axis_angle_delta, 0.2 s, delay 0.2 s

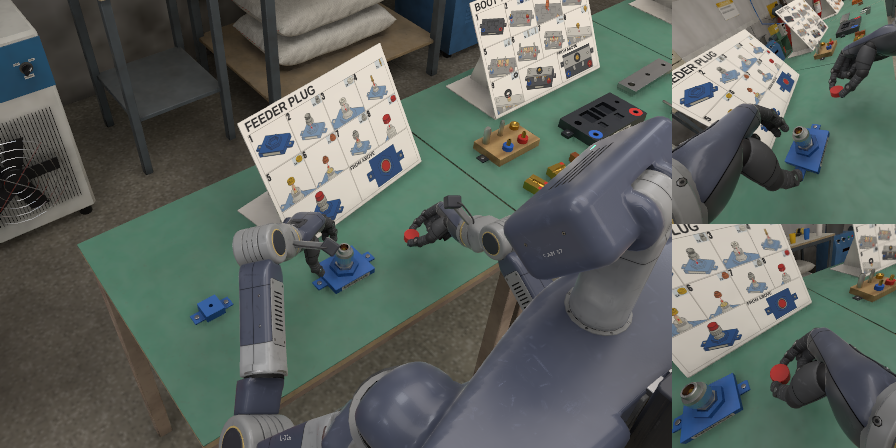R 515 -206 70, 50 50 -71, 70 -71 0, 14, tips 15 27 124, 15 67 125, 6 45 63, -10 42 56, -22 41 51. L 550 -9 110, -4 -33 -94, -64 74 -23, 60, tips 15 -9 124, 24 -84 126, 6 -84 125, -10 -40 66, -22 -40 60. Base. Camera -155 479 1051, 57 -42 -71, -59 -81 0

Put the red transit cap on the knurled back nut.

right position: 1.9 8.1 2.3; rotation: -0.01 0.02 1.00 4.6; gripper: 0.0; thumb: 0.1 1.6 -0.5; index: 0.2 -1.5 -0.5; middle: 0.0 0.0 0.0; ring: 0.0 0.2 -0.1; little: 0.0 0.1 0.0
left position: -0.7 2.2 0.2; rotation: -0.35 0.21 0.91 16.6; gripper: 6.0; thumb: 0.1 -0.1 0.0; index: 0.0 0.0 0.0; middle: 0.0 0.0 0.0; ring: 0.0 0.0 0.0; little: 0.0 0.0 0.0
base: 0.0 0.0 0.0
